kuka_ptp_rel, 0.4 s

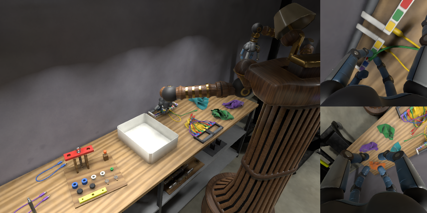R joints 47 106 -70 113 113 -101 36, 569 -154 525, 0 0 -100, 81 58 0, 44, tips 0 -32 178, 31 0 179, 0 31 178, -32 0 179. L joints 73 80 -115 95 63 -54 138, 683 545 41, 30 8 -95, 24 -97 -1, 163, tips 0 148 155, 16 0 178, 0 -34 132, -13 0 177. Torso joints 397. Base. Camera -901 1089 1170, 80 -26 -54, -28 -96 5

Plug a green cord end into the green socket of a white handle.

R: PTP_REL {A1 0.14, A2 0.01, A3 0.12, A4 0.22, A5 0.05, A6 0.03, A7 0.10}
R: GRIP(43.6)
L: PTP_REL {A1 0.09, A2 0.82, A3 0.10, A4 0.70, A5 0.50, A6 -0.14, A7 0.30}
L: GRIP(162.9)
